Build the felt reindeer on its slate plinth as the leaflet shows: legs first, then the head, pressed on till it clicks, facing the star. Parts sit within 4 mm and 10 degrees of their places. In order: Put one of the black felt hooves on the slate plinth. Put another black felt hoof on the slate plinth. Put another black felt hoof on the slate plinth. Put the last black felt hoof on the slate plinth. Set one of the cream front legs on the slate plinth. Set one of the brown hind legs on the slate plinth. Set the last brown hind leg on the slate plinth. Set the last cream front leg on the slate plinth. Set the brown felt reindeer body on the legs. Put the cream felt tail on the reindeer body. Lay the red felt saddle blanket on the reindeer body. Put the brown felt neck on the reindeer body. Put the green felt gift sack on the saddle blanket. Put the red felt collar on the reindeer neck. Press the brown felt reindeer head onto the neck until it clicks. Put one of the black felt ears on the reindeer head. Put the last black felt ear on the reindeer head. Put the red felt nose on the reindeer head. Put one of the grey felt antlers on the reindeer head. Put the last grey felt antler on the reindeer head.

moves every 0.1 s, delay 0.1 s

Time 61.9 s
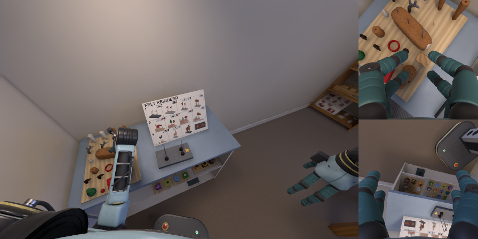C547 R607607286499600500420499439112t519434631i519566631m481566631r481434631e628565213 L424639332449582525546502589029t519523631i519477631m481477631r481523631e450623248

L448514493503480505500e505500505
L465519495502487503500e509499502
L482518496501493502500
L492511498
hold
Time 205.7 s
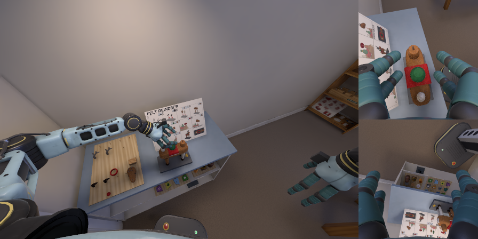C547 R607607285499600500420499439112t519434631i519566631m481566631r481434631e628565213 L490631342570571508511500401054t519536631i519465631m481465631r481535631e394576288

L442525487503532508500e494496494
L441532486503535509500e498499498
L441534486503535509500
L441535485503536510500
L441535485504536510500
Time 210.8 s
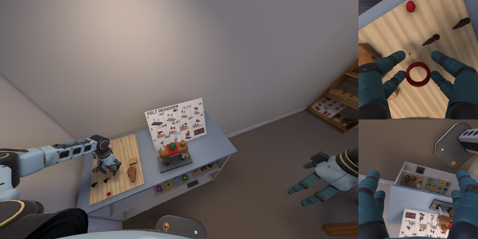C547 R607607286499600500420499439112t519434631i519566631m481566631r481434631e629565213 L409677321499597475400499501038t519527632i519473631m481472631r481528631e389576279

L561466515500470499500
L562466514500470499500m500503500r500497500
L561466514500470499500
L561466514500470499500
L561466514500470499500m500503500
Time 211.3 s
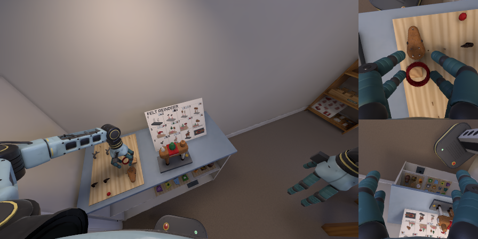C547 R607607285499600500420499439112t519434631i519566631m481566631r481434631e628565213 L431665327508597477406500466038t519527632i519473631m481472631r481528631e391575283

L561466514499470499500
L561466514500470499500m500503500
L560467514500470499500
L561467514500470499500e519501522
L561467513500471499500m500503499
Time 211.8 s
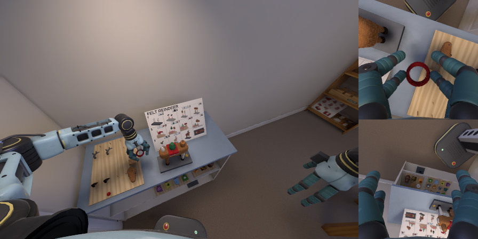C547 R607607285499600500420499439112t519434631i519566631m481566631r481434631e628565213 L455652333517597482428500431038t519527632i519473631m481472632r481528631e396576290

L561466513500471499500
L561466513500470499500m500503499
L561466514500470499500m500503499
L561466514501470499500
L560466513501470499500
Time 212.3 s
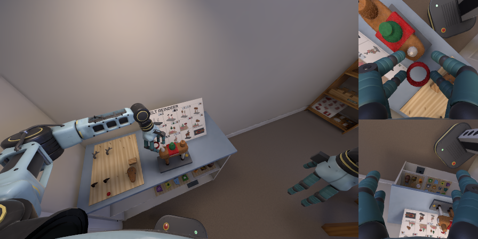C547 R607607285499600500420499439112t519434631i519566631m481566631r481434631e628565213 L479639340523597490460500408038t519527632i519473631m481473631r481528631e407577300

L561466513501470499500r500497499
L561467513500470499500
L561468513500470499500e547492524
L554482512501473499500
L541504509501479500500r500497500
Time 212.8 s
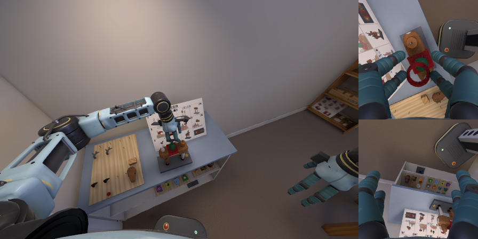C547 R607607285499600500420499439112t519434631i519566631m481566631r481434631e628565213 L503626346525597500500500400038t519527632i519473631m481473631r481527631e424575310

L526524505501487500500
L512534503m500502500
L503530501501497499500
L498520500
hold
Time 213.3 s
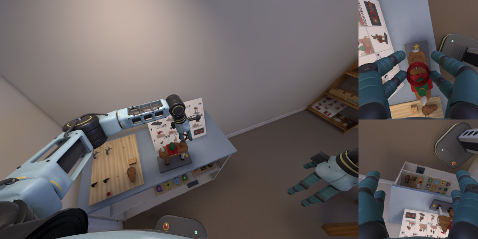C547 R607607285499600500420499439112t519434631i519566631m481566631r481434631e628565213 L512634348525597504515500401038t519527632i519473631m481473631r481527631e430579310

L498503499
hold
Lr500498499
hold
L499502499500500499500
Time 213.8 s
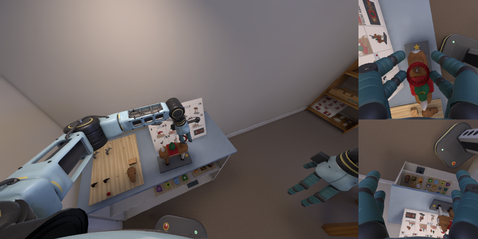C547 R607607285499600500420499439112t519434631i519566631m481566631r481434631e628565213 L512636348525597505516501401038t519527632i519473631m481473631r481527631e430580310

L498505500499500498500
L498508501498500498500
L498510501
L499513500
L499518499
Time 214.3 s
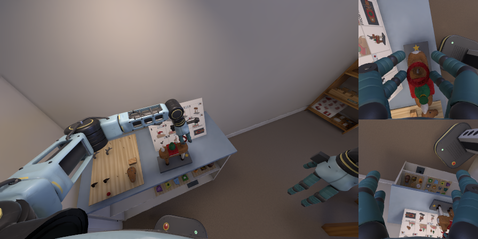C547 R607607285499600500420499439112t519434631i519566631m481566631r481434631e628565213 L512639349527596503516499401038t519527632i519473631m481473631r481527631e430581310

L499524499r500499500
L499531499
L499531499
L499526499
L498518498
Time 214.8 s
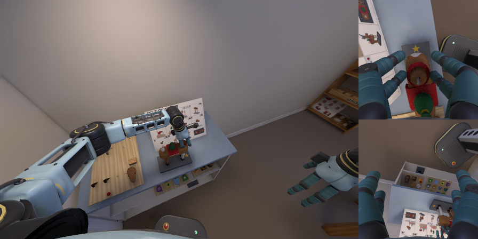C547 R607607285499600500420499439112t519434631i519566631m481566631r481434631e628565213 L512650349527596503516498401038t519527632i519473631m481473631r481527631e432585308

Lm500501499
hold
L499501499
hold
Lm500502500
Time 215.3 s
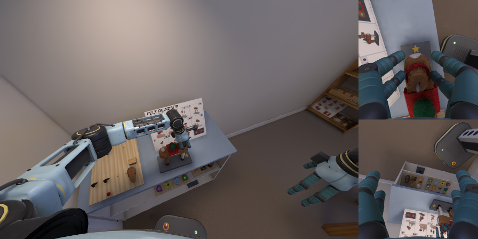C547 R607607285499600500420499439112t519434631i519566631m481566631r481434631e628565213 L512652349527596503516499401038t519527632i519473631m481472631r481527631e433586308

hold
Lt500507499i500494500m500495500r500506500
Lm500494500r500507500
Lt500505500m500493500r500507500
Li500497500m500497500r500503500
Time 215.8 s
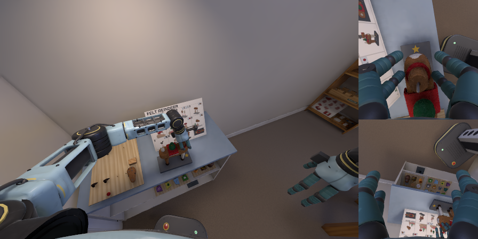C547 R607607285499600500420499439112t519434631i519566631m481566631r481434631e628565213 L512652349527596503516499401049t519533631i519468631m481467631r481533631e433586308

L499495499
L499488499e498493503
L499481499e496490504
L499477499
L498479500
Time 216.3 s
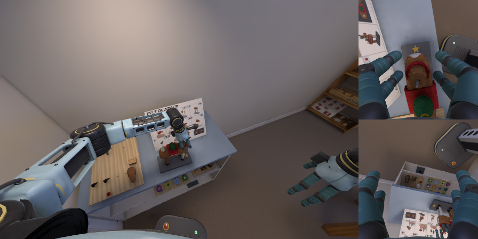C547 R607607285499600500420499439112t519434631i519566631m481566631r481434631e628565213 L512648349527596503516499401050t519534631i519467631m481466631r481534631e431584309

hold
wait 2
L499499499
hold
hold
L499488499t500506500i500494500m500494500r500506500
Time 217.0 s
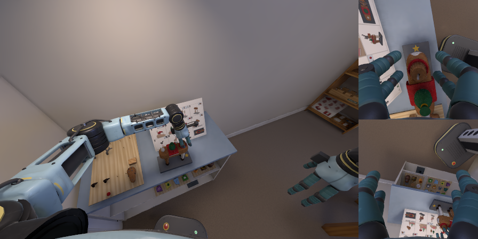C547 R607607285499600500420499439112t519434631i519566631m481566631r481434631e628565213 L512644349527596503516499401051t519534631i519467631m481466631r481534631e431583309

L499476499
L499460499
L497451499500502500500
L486451500500506501500
L473460501500511502500
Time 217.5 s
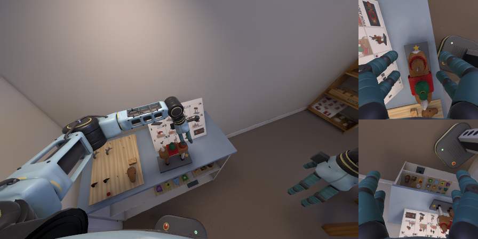C547 R607607285499600500420499439112t519434631i519566631m481566631r481434631e628565213 L511631349527596503514499401062t519539631i519461631m481461631r481539631e429578310

L459482502501516503500
L448506503501520504500e470493492
L442525502501523505500
L440534501501524506500
L440537499501525506500
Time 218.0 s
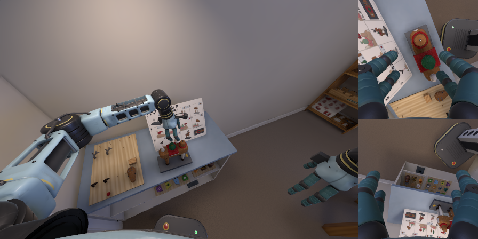C547 R607607285499600500420499439112t519434631i519566631m481566631r481434631e628565213 L493632349522598498488501401062t519539631i519461631m481461631r481539631e417575307

L440538496501524506500
L441539493501525505500
L442539489502525505500
L443539486502525505500
L444539483503524505500
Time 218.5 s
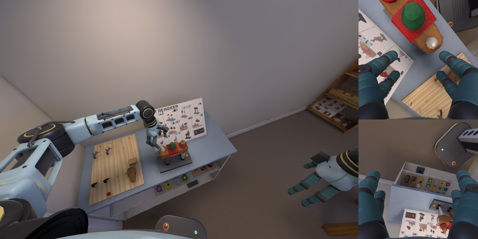C547 R607607285499600500420499439112t519434631i519566631m481566631r481434631e628565213 L470647347514599494455501410062t519539631i519461631m481461631r481539631e407577299

L445539480503524505500
L447539477503524505500
L447539474503525505500e477497478
L449539471504525504500
L450538468504525504500
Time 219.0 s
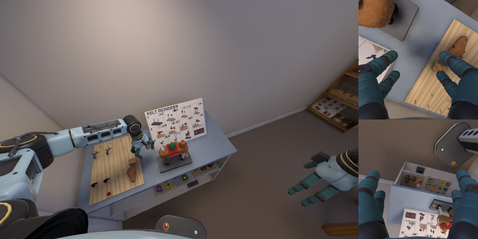C547 R607607285499600500420499439112t519434631i519566631m481566631r481434631e628565213 L449663338506600495428501430062t519539631i519461631m481461631r481539631e397577290

L450538465504524504500
L451538463504524503500
L454538465504522503500
L465536472503517502500
L478532482502511502500
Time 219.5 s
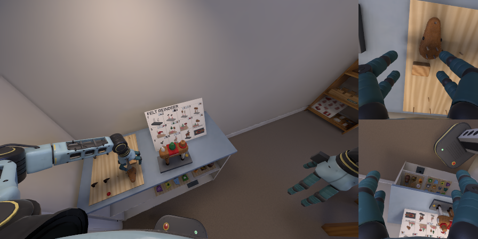C547 R607607286499600500420499439112t519434631i519566631m481566631r481434631e629565213 L431678325501600499410501456062t519539631i519461631m481461631r481539631e390576281

L489522491
hold
hold
L500501499
hold
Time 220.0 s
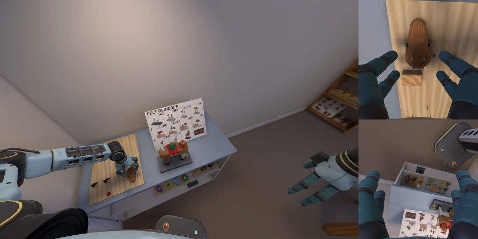C547 R607607286499600500420499439112t519434631i519566631m481566631r481434631e628565213 L428684323500600500408500460062t519539631i519461631m481461631r481539631e390578280

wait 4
L501500500
hold
hold
L500499499
hold
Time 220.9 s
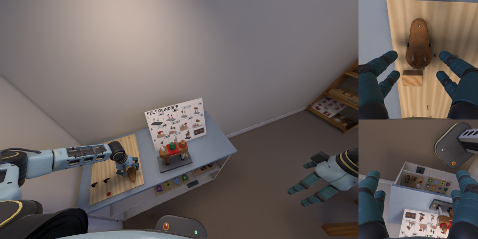C547 R607607286499600500420499439112t519434631i519566631m481566631r481434631e628565213 L429684323500600500408500460062t519539631i519461631m481461631r481539631e390578280

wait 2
L499505498
L499511497
L499517497
L500518498
L500518499
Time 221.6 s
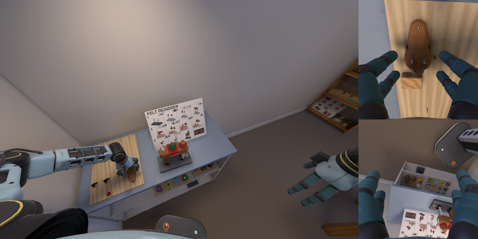C547 R607607286499600500420499439112t519434631i519566631m481566631r481434631e628565213 L428687323500600500408500460062t519539631i519461631m481461631r481539631e392581281

L500516499
L500511499
L500506499
hold
hold
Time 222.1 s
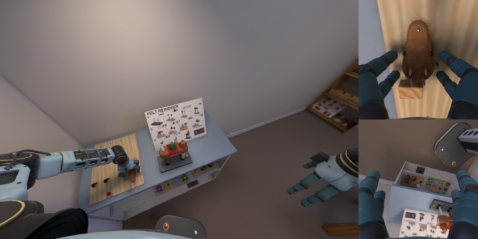C547 R607607285499600500420499439112t519434631i519566631m481566631r481434631e628565213 L429692323500600500408500460062t519539631i519461631m481461631r481539631e393583282

hold
Lt500494500i500506500m500506500r500494500
Lt500488500i500512500m500512500r500488500
Lt500488500i500512500m500512500r500488500
Lt500488500i500512500m500512500r500488500
Lt500487500i500512500m500512500r500488500
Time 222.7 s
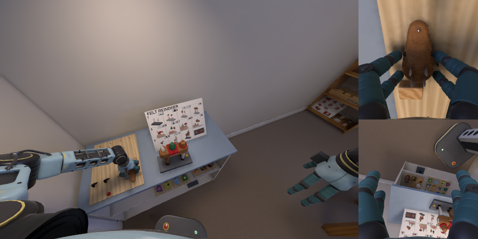C547 R607607286499600500420499439112t519434631i519566631m481566631r481434631e628565213 L429692323500600500408500460041t519528631i519471631m481471631r481529631e393583282

Lt500498499i500502499m500501500r500497500
Lt500496498i500507498m500505498r500495498
Lt500493497i500512496m500511497r500491497
L500498499t500493498m500511497
L500488499500499500500m500509498
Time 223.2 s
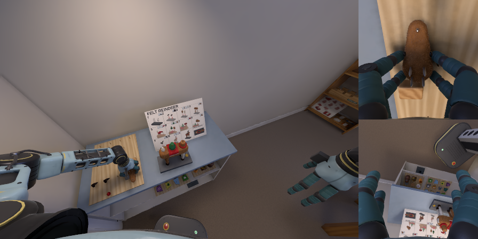C547 R607607286499600500420499439112t519434631i519566631m481566631r481434631e628565213 L429692323500600500408500460036t519525631i519473631m481474631r481525631e393583282

L503477498500498500500i500510498
L517467493500492500500
L533463486500486500500
L546462481500480500500e498492503
L554463479500476500500
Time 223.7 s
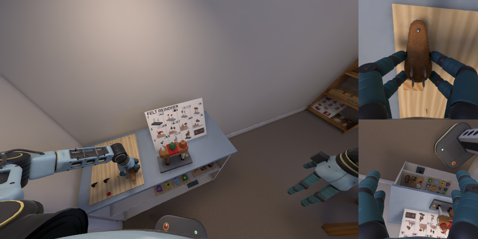C547 R607607286499600500420499439112t519434631i519566631m481566631r481434631e629565213 L435683320500600500412500452033t519524631i519475631m481476630r481524630e391579280

L558463479500475500500
L559463480499474499500
L560462485500473499500
L559461490500472499500
L559460497500471500500
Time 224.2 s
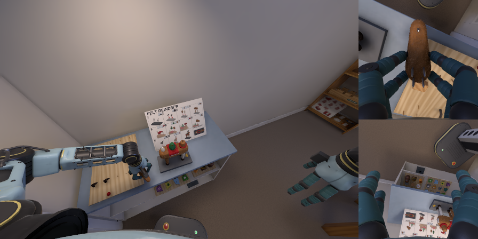C547 R607607286499600500420499439112t519434631i519566631m481566631r481434631e628565213 L457668314500600500434500425031t519523630i519476631m481478630r481522630e395581285

L558459504499470500500
L557458511499470500500
L555458517500470500500e541508532
L553458524500470500500
L550459530500471500500i500506498m500503499r500496499
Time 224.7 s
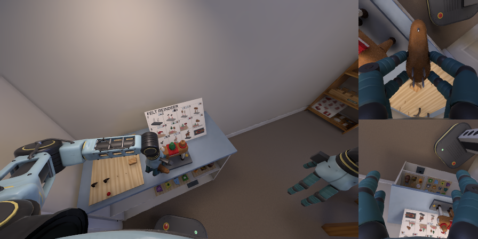C547 R607607286499600500420499439112t519434631i519566631m481566631r481434631e628565213 L479652317499600500469500405029t519523630i519477630m481478630r481522630e409586297

L546460536500472499500
L542461541501473499500
L539462545501474499500i500505499
L536463548501474500500
L535468549501475500500
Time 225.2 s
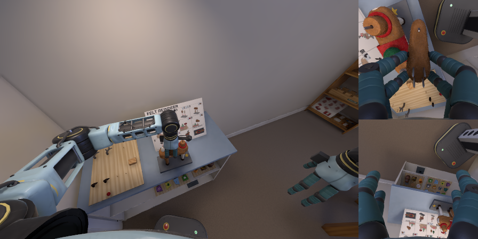C547 R607607285499600500420499439112t519434631i519566631m481566631r481434631e628565213 L498635335500600499510499401029t519523630i519477630m481478630r481522630e427584307

L532475546501477500500
L523493533501483499500
L513509519
L504515508
hold
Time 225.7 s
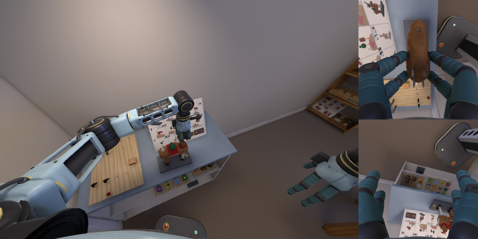C547 R606607285499600500420499439112t519434631i519566631m481566631r481434631e628565213 L507632348500600499532499405029t519522630i519477630m481478630r481522630e440582311

L498505500501500500500
hold
Lt500498500i500505499m500503500r500498500
Lt500499500i500504499m500501500r500499500
hold
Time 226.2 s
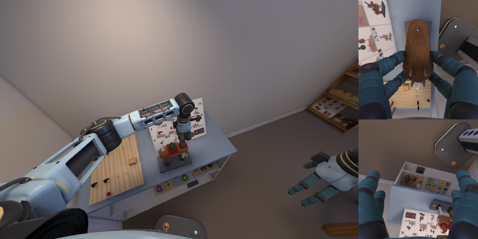C547 R607607285499600500420499439112t519434631i519566631m481566631r481434631e628565213 L507634348500600500532500405032t519524631i519475631m481477630r481523630e441583311

hold
L497499499
hold
hold
hold
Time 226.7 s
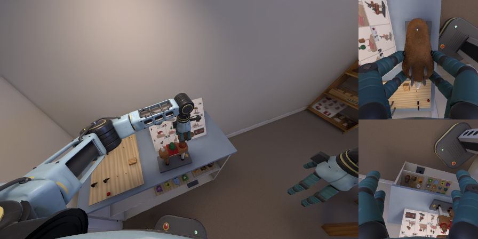C547 R607607285499600500420499439112t519434631i519566631m481566631r481434631e628565213 L507634348500600500532500405037t519526631i519473631m481475631r481525631e440583311

L498503497500501500500e500498501
L498506497500502501500
L498508497
L498509498
L499508498
L499508498
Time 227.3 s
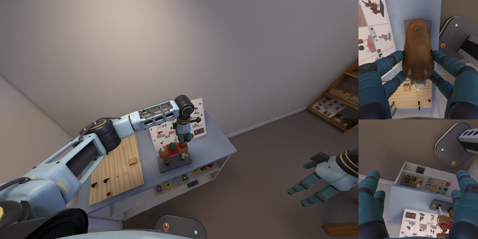C547 R607607285499600500420499439112t519434631i519566631m481566631r481434631e628565213 L507636347499600500530500405039t519527631i519471631m481474631r481525631e440583311

hold
hold
hold
hold
L499504500t499491498i501514497m501509498r501492498
L499507500t499489497i501517495m501512497r501489497
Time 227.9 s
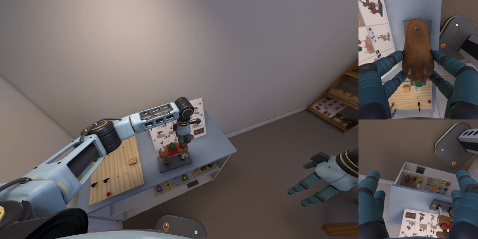C547 R607607285499600500420499439112t519434631i519566631m481566631r481434631e628565213 L507638347499600500530500405040t519527631i519471631m481474631r481525631e440583310

L499509500t499488497i501519495m501514496r501487496
L499510499t499487497i501521494m501516496r501486496
L498508500i501521494r501486496
L498507499500500501500i501520494r501486496
L498507499i501520494r501486496
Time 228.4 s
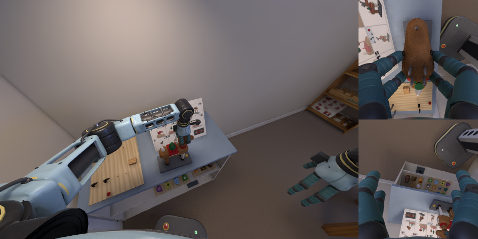C547 R607607285499600500420499439112t519434631i519566631m481566631r481434631e628565213 L507640348499600500530500405039t519527631i519472631m481475631r481524630e441584310

L498508499
hold
hold
hold
hold
